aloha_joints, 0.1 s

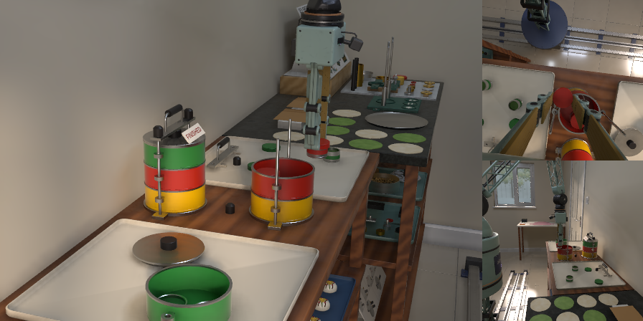R joints -28 38 128 -3 14 32, 551 273 172, 1 -1 -100, 1 100 -1, 52. Torso joints 222. Camera 265 1656 573, 30 -90 -31, -95 -32 2
[-0.490, 0.659, 2.243, -0.059, 0.242, 0.559, 0.30, 0.222]

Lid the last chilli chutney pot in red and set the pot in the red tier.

[-0.527, 0.676, 2.164, 0.017, 0.298, 0.418, 0.25, 0.222]
